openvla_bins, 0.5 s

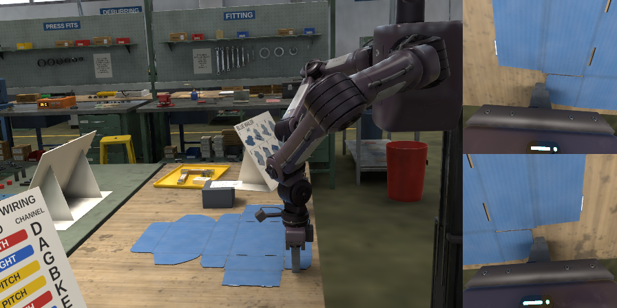R 222 193 1613, 5 97 23, 13 -24 96, 0. L 166 292 1199, 5 97 22, 14 -23 96, 0. Base. Camera 575, -5 -97 -23

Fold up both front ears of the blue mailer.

128 129 125 128 128 128 0 128 128 132 128 128 128 0 128 128 128
